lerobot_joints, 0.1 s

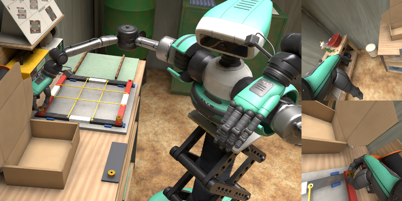R joints 102 72 -97 78 94 -49 -3, 601 -456 920, -1 0 -100, 99 15 -1, 16, tips 15 33 123, 23 63 125, 6 65 125, -10 41 65, -21 39 58. L joints 116 66 -47 104 88 -115 34, 413 323 1268, 0 0 -100, -100 0 0, 96, tips 15 12 123, 21 -106 124, 4 -106 125, -13 -107 122, -28 -104 102. Torso joints 220. Base. Camera 934 633 1701, -54 -64 -55, -80 59 9
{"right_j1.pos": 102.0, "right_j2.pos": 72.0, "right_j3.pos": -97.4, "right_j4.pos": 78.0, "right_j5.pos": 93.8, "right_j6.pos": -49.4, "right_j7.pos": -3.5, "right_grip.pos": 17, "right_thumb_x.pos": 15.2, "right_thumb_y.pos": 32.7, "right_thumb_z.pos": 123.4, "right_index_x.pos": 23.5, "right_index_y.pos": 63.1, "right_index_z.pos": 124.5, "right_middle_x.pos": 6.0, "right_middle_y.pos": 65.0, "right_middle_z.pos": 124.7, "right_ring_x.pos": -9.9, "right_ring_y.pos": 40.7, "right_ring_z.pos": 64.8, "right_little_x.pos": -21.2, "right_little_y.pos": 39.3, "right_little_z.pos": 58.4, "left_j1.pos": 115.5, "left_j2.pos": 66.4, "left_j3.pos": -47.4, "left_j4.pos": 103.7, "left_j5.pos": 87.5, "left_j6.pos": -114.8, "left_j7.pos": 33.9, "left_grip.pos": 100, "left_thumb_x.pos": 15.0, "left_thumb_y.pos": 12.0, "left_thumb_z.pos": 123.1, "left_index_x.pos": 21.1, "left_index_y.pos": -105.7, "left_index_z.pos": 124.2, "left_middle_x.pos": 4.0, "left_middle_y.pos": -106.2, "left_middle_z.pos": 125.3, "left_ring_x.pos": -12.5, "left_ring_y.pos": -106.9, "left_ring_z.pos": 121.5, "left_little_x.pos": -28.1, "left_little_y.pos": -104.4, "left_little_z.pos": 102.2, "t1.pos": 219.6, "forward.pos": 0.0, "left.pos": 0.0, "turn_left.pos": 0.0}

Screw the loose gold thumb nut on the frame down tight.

{"right_j1.pos": 104.0, "right_j2.pos": 72.2, "right_j3.pos": -99.6, "right_j4.pos": 85.1, "right_j5.pos": 73.4, "right_j6.pos": -53.0, "right_j7.pos": 32.0, "right_grip.pos": 0, "right_thumb_x.pos": 19.0, "right_thumb_y.pos": 63.0, "right_thumb_z.pos": 109.7, "right_index_x.pos": 21.6, "right_index_y.pos": 46.7, "right_index_z.pos": 118.7, "right_middle_x.pos": 5.0, "right_middle_y.pos": 48.1, "right_middle_z.pos": 117.7, "right_ring_x.pos": -9.9, "right_ring_y.pos": 40.7, "right_ring_z.pos": 62.0, "right_little_x.pos": -20.4, "right_little_y.pos": 39.3, "right_little_z.pos": 56.0, "left_j1.pos": 115.6, "left_j2.pos": 66.4, "left_j3.pos": -47.4, "left_j4.pos": 103.8, "left_j5.pos": 87.6, "left_j6.pos": -114.9, "left_j7.pos": 34.0, "left_grip.pos": 100, "left_thumb_x.pos": 15.0, "left_thumb_y.pos": 12.0, "left_thumb_z.pos": 123.1, "left_index_x.pos": 21.1, "left_index_y.pos": -105.7, "left_index_z.pos": 124.2, "left_middle_x.pos": 4.0, "left_middle_y.pos": -106.2, "left_middle_z.pos": 125.3, "left_ring_x.pos": -12.6, "left_ring_y.pos": -106.9, "left_ring_z.pos": 121.5, "left_little_x.pos": -28.1, "left_little_y.pos": -104.4, "left_little_z.pos": 102.2, "t1.pos": 219.6, "forward.pos": 0.1, "left.pos": 0.2, "turn_left.pos": 0.0}
